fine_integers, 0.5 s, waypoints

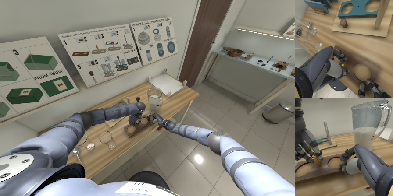R 543 86 34, -7 73 -68, 93 30 23, 14, tips 16 33 124, 23 61 126, 6 62 125, -10 40 66, -21 39 60. L 491 171 60, 11 -32 -94, 29 -89 34, 27, tips 15 -25 125, 24 -68 126, 6 -68 126, -10 -40 66, -22 -39 59. Base. Head 11 48. Camera 123 14 779, 66 13 -74, 20 -98 0
54271,8619,3384,-13697,-20831,-8526,1373,1640,3283,12426,2339,6120,12554,597,6192,12524,-968,3993,6591,-2136,3892,5957,49092,17070,6021,27624,4382,871,2732,1503,-2550,12476,2422,-6754,12592,631,-6810,12578,-989,-4035,6596,-2156,-3931,5901,0,0,0,1996,8337

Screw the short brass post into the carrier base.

53984,8475,1954,-13817,-20907,-8273,2729,460,1954,12432,2339,6140,12559,574,6469,12702,-975,4008,6591,-2103,3904,5953,49297,17113,5903,27625,4304,822,1348,1509,-3238,12379,2406,-5844,12504,630,-6116,12483,-992,-4042,6533,-2131,-3935,5866,-14,1,-1,1996,8337
